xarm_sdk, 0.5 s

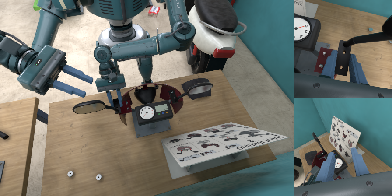R 506 -178 473, 47 78 -41, 86 -51 1, 34. L 458 -126 239, 65 -3 -76, -6 -100 -1, 25. Base. Camera 749 -83 786, -45 15 -88, 29 96 1
right.set_servo_cartesian([506.3, -178.1, 473.2, 179.1, -66.0, 60.0])
right.set_gripper_position(262)
left.set_servo_cartesian([458.1, -126.1, 238.7, -179.4, -40.3, -3.9])
left.set_gripper_position(194)
base.move(0.0, 0.0, 0.0)

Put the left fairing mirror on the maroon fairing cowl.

right.set_servo_cartesian([506.3, -178.4, 473.6, 179.5, -65.9, 59.6])
left.set_servo_cartesian([457.6, -109.6, 235.3, -179.9, -39.9, -3.0])
left.set_gripper_position(10)
